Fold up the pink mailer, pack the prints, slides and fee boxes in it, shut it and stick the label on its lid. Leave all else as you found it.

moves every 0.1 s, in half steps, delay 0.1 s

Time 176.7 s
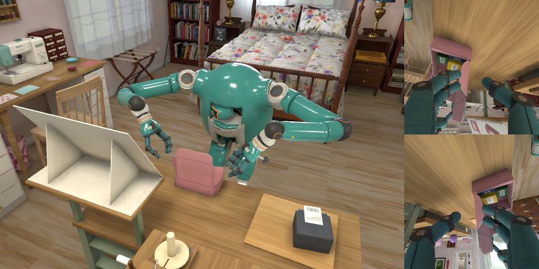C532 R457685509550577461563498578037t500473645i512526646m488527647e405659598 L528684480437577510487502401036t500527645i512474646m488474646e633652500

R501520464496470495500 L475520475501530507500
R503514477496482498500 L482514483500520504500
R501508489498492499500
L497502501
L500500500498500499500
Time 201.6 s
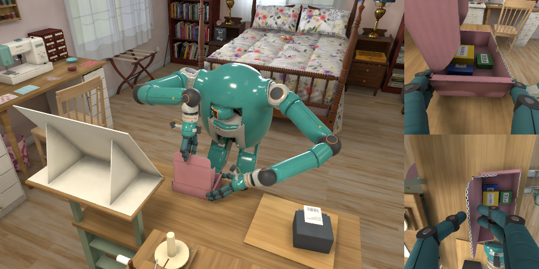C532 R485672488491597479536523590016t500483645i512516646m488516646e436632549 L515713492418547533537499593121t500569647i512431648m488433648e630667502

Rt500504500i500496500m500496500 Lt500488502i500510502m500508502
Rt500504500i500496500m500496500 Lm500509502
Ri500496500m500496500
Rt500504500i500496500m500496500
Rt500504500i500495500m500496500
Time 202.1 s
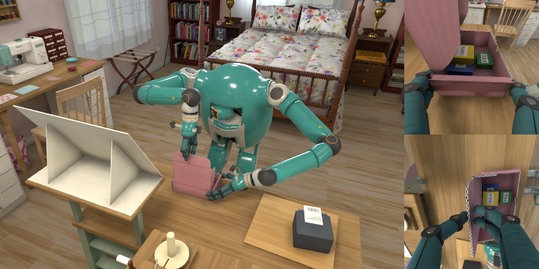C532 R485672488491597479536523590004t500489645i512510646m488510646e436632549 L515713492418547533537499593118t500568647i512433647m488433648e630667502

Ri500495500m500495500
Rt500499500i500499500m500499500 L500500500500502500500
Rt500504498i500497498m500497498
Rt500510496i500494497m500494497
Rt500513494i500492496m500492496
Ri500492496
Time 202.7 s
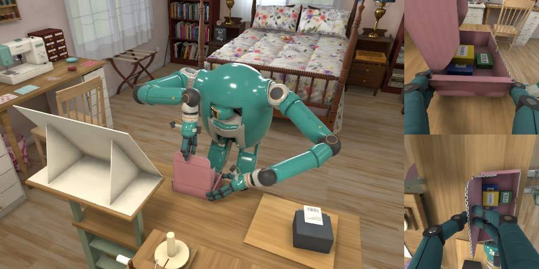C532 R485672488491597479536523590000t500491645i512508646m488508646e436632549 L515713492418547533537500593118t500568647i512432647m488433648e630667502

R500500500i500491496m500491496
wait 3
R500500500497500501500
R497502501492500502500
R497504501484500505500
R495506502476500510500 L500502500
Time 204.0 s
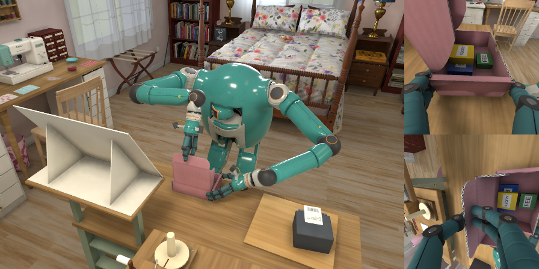C532 R484673486480582446529558576000t500488646i512505645m488505644e430634553 L515713493418547533537500593118t500567647i512432647m488433648e630667502

R490546490465502515500i500497499m500498500
R489552487465502515500i500495498m500495498
R489552487466502513500
R491552486467500514500
R491556486468500513500m500497499
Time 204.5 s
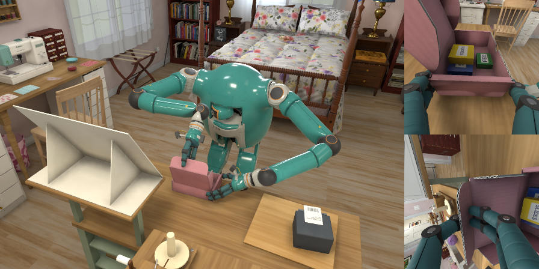C532 R482680483470554421520584550000t500487646i512502643m488502643e430644553 L515713493418547533538500593118t500567647i512432647m488433648e630667502

R490552485471502512500
R491546486474502511500i500496498m500496498
R492538489480500508500i500495498m500495498
R496530495488500505500
R497522501m500494497
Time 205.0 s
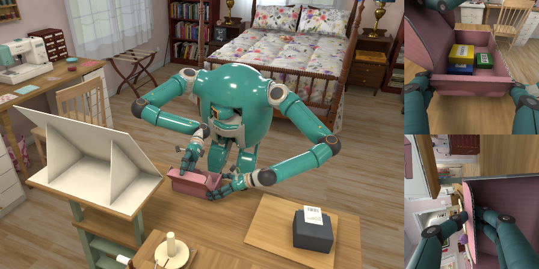C532 R480687478466530411511595528000t500487646i512503645m488504645e431652553 L515713493418547533538500593118t500567647i512432647m488433648e630667502

R498516504502500501500i500494497
hold
hold
R502508510505500498500t500508497i500497498m500497498
R503500515510500498500t500501500i500501500m500501500e498486499
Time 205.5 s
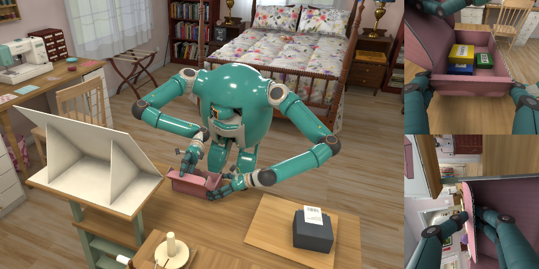C532 R480688478466527410510596525000t500487646i512503645m488504645e432653553 L515713493418547534538500593118t500568647i512432647m488433648e630667502

R505488521513500498500t500499500i500502500m500502500
R507476524516500495500t500499499i500503500m500503500
R508468527517500493500t500498499i500504500m500504500
R510464528520500492500t500495499i500511501m500511501
R513462532524502493500t500486499i500519502m500519502
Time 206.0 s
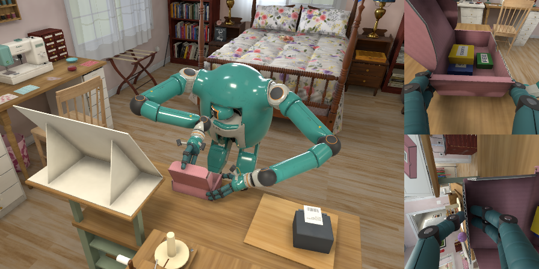C532 R482682484468539414514592537008t500482646i512507645m488507645e430648553 L515713493418547534538500593118t500568647i512432647m488433648e630667502

R516458534528500490500t500488499i500517502
R519458533529500488500t500495499i500512501m500511501
R519458528528500490500m500505500
R517460516528500490500t500502500
R510460498528500490500
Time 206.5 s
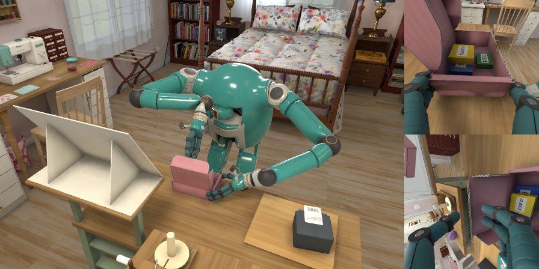C532 R487671493472563427523578558037t500472645i512526647m488525647e431638553 L515713493418547533538500593118t500568647i512433647m488433648e630667502

R501460478525500491500m500501500
R495462463523500492500
R493470458523498492500
R495482459524498490500
R494500460524500490500
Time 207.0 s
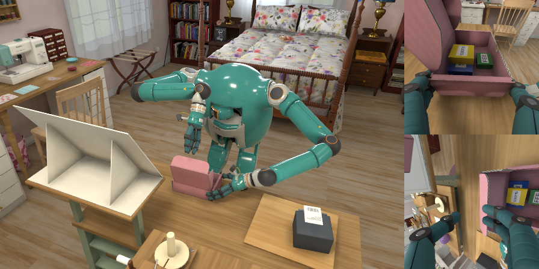C532 R487662486479580444529560575037t500472645i512526647m488526647e433630551 L515713493418547533538500593118t500568647i512433647m488433648e630667502

R492516464524500490500
R495522472520500492500
R496518482514500496500
R499510493
hold
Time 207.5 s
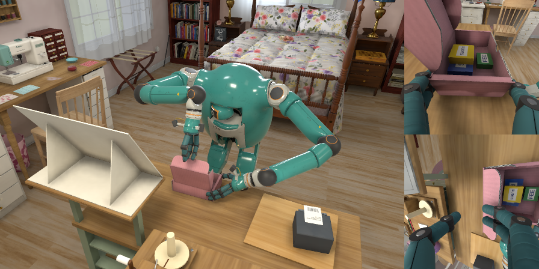C532 R486666479485590460532543584037t500472645i512526647m488526647e438631548 L515713493418547533538500593118t500568647i512433647m488433648e630667502

hold
hold
R499506502505500498500
R501510507511500497500
R503516515514502494500
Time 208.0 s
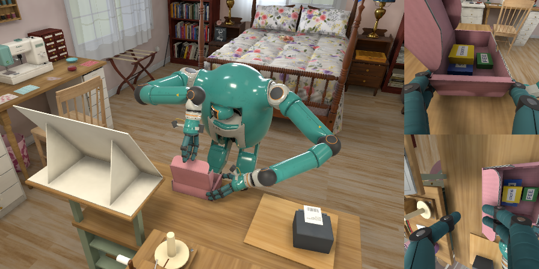C532 R485667479485591462533541585037t500472645i512526647m488526647e438631548 L515713493418547533538500593118t500568647i512433647m488433648e630667502

R507520524518502492500
R511522531520500492500
R514522537516500495500i500501500
R517524541511500497500
R516528542509500496500
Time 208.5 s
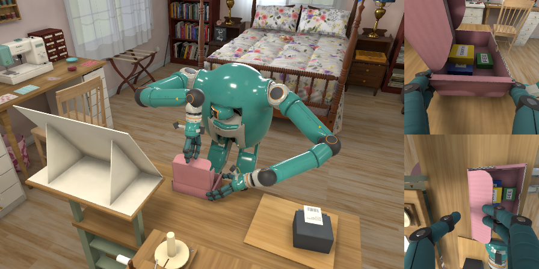C532 R488672488491597476536526590036t500472645i512526646m488526647e438634547 L515713493418547533538500593118t500568647i512433647m488433648e630667502

R516532542508500498500
R515534540508500498500
R513540534506500497500i500502501m500501500
R511544531506500497500i500503501e493518505
R511548526505500498500
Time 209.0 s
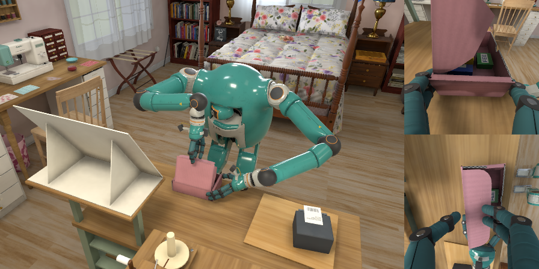C532 R493682499493598483536519591036t500472645i512525646m488526646e436640548 L515713493418547533538500593118t500568647i512433647m488433648e630667502

R508548523503500499500
R508550518
R504548514m500499500
R504546509497500501500i500499500
R503540506495502502500
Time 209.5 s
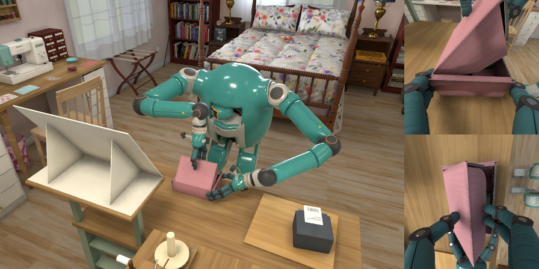C532 R495694504494599484536517592040t500472645i512529647m488528647e434646550 L515713493418547533538500593118t500568647i512433647m488433648e630667502

R502536508492500502500t500503499i500497499
R502530508492500502500t500505499i500493498m500494498
R504524509m500493498
R505518512503500499500
R507512517510500498500i500495499
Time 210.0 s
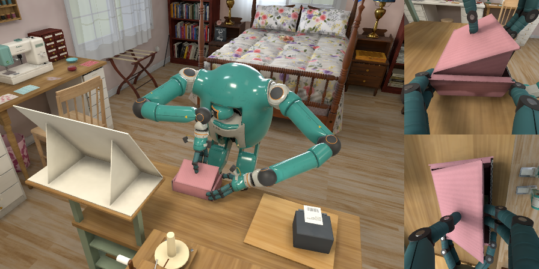C532 R496701507492597478536523590037t500473645i512528647m488528646e434651551 L515713493418547533538500593118t500568647i512433647m488433648e630667502

R508508520514500494500m500496499
R508512518517500493500t500507499i500498500m500498500
R507516517517500493500t500507499i500497500m500497500
R506516514517500493500t500499501i500502501m500502501
R505516512514500494500t500497501
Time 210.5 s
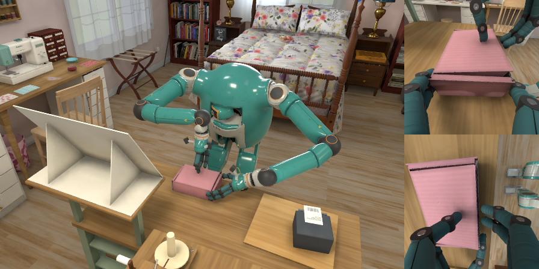C532 R498704512497600491537510592031t500475645i512524646m488524646e434653551 L515713493418547533538500593118t500568647i512433647m488433648e630667502

R503514506512500495500t500496501
R501510503509498496500t500498500
R500506500508498498500
R500508500
hold
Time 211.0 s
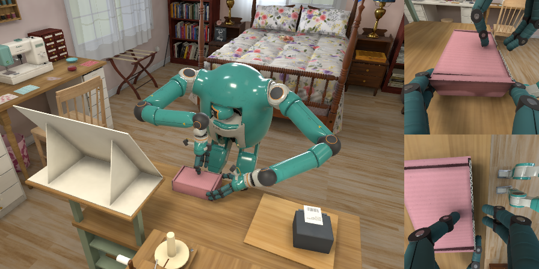C532 R499706513500600500537500593038t500471645i512526647m488526646e435655551 L515713493418547533538500593118t500568647i512433647m488433648e630667502

hold
R500500500503502499500t500504500i500494500m500495500 Lt500495502i500504501m500504501
R498490499 Lt500501500i500500501m500500501
R493474496501504498500t500505500 L501500498t500501500i500499500m500498500
R489460494501508498500t500505500i500494500m500495500 L505498498t500502500i500497500m500497500
R484462492501514498500t500504500i500494500m500495500 L516494495t500502500i500497500
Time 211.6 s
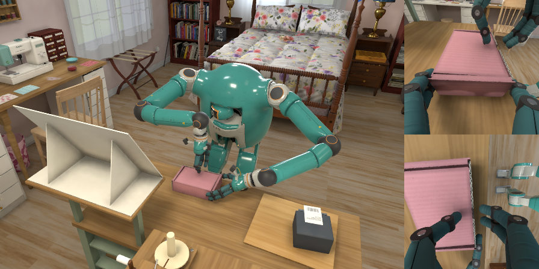C532 R498703513500600500539500592029t500475645i512521647m488522646e434654551 L515713492418547533538499593122t500570646i512431647m488432648e630667502

R479470489501522498500t500505500i500494500 L529492493500498500500
R472480489502530496500t500505500i500494500m500495500 L543486491500496500500t500502500m500499500
R467486489501534494500i500494500m500495500 L553478490500494500500t500502500i500499500m500498499
R465490488501534494500t500505500i500494500m500495500 L560468489499488502500t500502500m500497499e552456526
R465492488503536495500t500505500i500494499m500495500 L563464493500484500500
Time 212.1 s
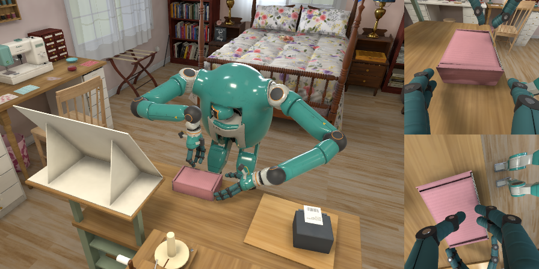C532 R491695510504600501561497579014t500482645i512512647m488514647e429650555 L526709490417547530534500594127t500574646i512427647m488429648e641660507

R465490488503536495500i500494499m500495500 L552468496500484500500
R465490488501536494500t500505500i500495500m500495500 L535476498502488501500
R465492488501536494500t500505500m500495500 L517488498i500499500
R466492487501534494500t500505500m500495500
R466490487501534494500t500505500m500496500 L500502500500500500500
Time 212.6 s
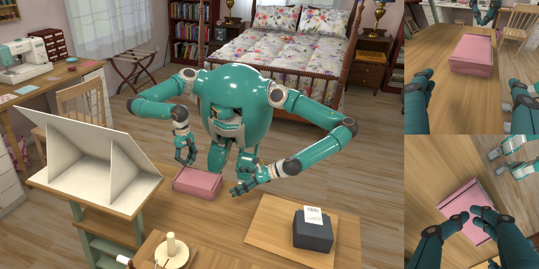C532 R483693508509600500582492557001t500489645i512505647m488508647e425650559 L536702488414547521523499597127t500575646i512426647m488427647e649653512

R465490488503536495500t500505500e483490518
R465490488503536495500t500503499i500497499m500497499e483488518
R465490488501536494500t500507497i500494497m500494497
R467494489501534494500t500509495i500492496m500492496
R469492490502530496500
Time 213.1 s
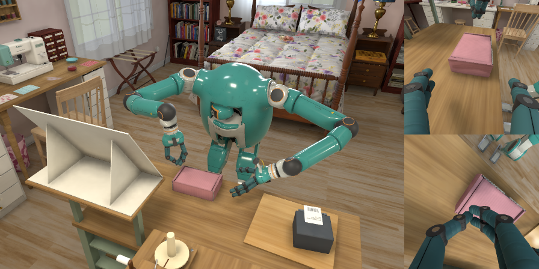C532 R473690504515599497596487526000t500494645i512503646m488504646e420648564 L536702488414547521523499597127t500575646i512425647m488427647e649653512

R477492492502522496500t500501499i500498499m500498499
R487496495501516498500i500499500m500499500
Rt500501500
R498500499
hold
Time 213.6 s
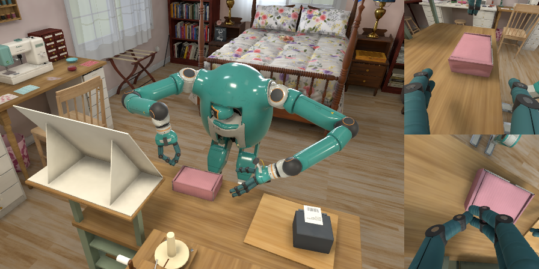C532 R468689503516599495598484507000t500494645i512503646m488503646e418648566 L536702488414547521523499597127t500575646i512425647m488427647e649653512

hold
B499500500
B491500500
B476500500
L502496505 B461500500
B451500500
B449500500
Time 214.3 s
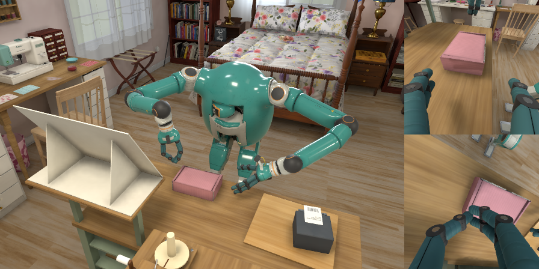C532 R471689510516599495598484507000t500494645i512503646m488503646e422648575 L540703496414547521524499597127t500575646i512425647m488427647e652653521

B455500500
B466500500
B482500500
hold
hold
